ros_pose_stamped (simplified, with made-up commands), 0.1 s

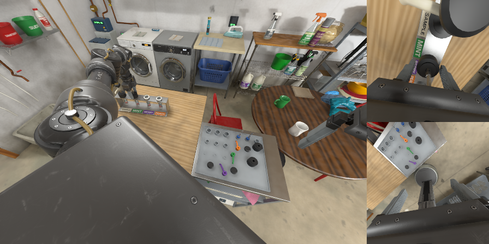R 367 -123 1359, 0 0 -100, 0 -100 0, 110. L 388 786 1003, 0 0 -100, 80 59 0, 61. Base. Head 42 53. Camera 106 50 1592, 45 40 -80, 66 -75 0
right_pose: {position: {x: 0.3674, y: -0.1231, z: 1.3589}, orientation: {x: 1.000, y: -0.001, z: 0.000, w: 0.000}}
right_gripper: {position: 0.1100}
left_pose: {position: {x: 0.3876, y: 0.7855, z: 1.0028}, orientation: {x: 0.451, y: 0.893, z: 0.002, w: 0.000}}
left_gripper: {position: 0.0614}
base: {forward: 0.0000, left: 0.0000, turn_left: 0.000}
head: {pan: 0.726, tilt: 0.924}

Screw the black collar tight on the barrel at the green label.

right_pose: {position: {x: 0.3673, y: -0.1233, z: 1.3587}, orientation: {x: 1.000, y: -0.001, z: 0.000, w: 0.000}}
left_pose: {position: {x: 0.3884, y: 0.7850, z: 1.0035}, orientation: {x: 0.217, y: 0.976, z: 0.001, w: 0.000}}
